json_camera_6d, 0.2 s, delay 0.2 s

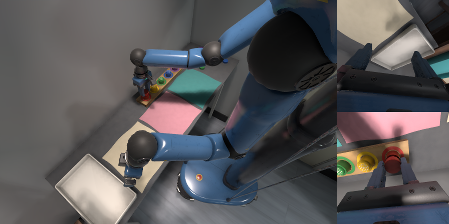R -130 -115 892, 0 56 83, -58 68 -46, 37. L -136 204 576, -32 53 79, -2 83 -56, 94. Base. Camera 748, -1 -56 -83
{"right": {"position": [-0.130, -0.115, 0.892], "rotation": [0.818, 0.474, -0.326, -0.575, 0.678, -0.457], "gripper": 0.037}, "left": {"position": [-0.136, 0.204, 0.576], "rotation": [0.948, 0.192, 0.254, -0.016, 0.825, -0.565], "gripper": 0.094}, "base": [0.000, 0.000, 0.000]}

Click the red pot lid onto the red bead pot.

{"right": {"position": [-0.130, -0.110, 0.900], "rotation": [0.818, 0.474, -0.326, -0.575, 0.678, -0.457], "gripper": 0.031}, "left": {"position": [-0.136, 0.204, 0.576], "rotation": [0.948, 0.192, 0.254, -0.016, 0.825, -0.565], "gripper": 0.094}, "base": [0.000, 0.000, 0.000]}
